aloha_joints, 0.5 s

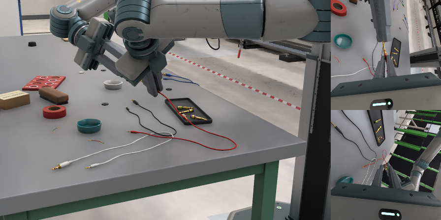R joints 86 6 -110 40 -10 81 155, 674 99 128, -46 79 -42, -36 27 90, 20. L joints 78 33 -80 64 -56 93 -37, 648 164 106, -41 -57 -71, -78 -18 59, 7. Torso joints 710. Base. Camera 1053 1083 387, -40 -86 -32, -91 42 1
[1.367, 0.583, -1.389, 1.113, -0.981, 1.631, -0.652, 0.06, 1.493, 0.108, -1.928, 0.704, -0.168, 1.405, 2.711, 0.16, 0.710, 0.000, 0.000, 0.000]

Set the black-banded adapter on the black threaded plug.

[1.364, 0.582, -1.390, 1.111, -0.982, 1.629, -0.655, 0.00, 1.554, 0.231, -1.837, 1.016, -0.458, 1.241, 1.915, 0.16, 0.713, 0.000, 0.000, 0.000]
